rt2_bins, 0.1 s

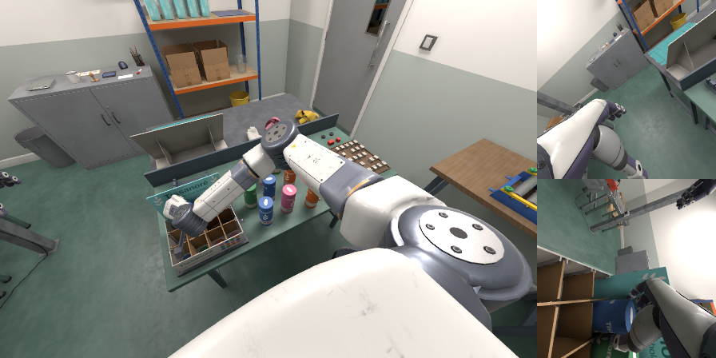R 581 37 142, 49 -31 -81, 68 72 14, 44, tips 15 7 124, 15 86 126, 6 44 66, -10 41 58, -22 41 52. L 713 396 350, 0 0 -100, -100 0 0, 96, tips 15 12 123, 21 -106 124, 4 -106 125, -13 -107 122, -28 -104 102. Base. Camera 115 -41 737, 55 -35 -76, -53 -85 0

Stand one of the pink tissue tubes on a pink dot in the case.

0 127 128 138 128 128 128 140 128 128 128 128 128 128 128 128 130 128 128 128 128 129 130 128 128 128 128 128 128 0 128 128 128 128 128 128 128 128 128 128 128 128 128 128 128 128 128 128
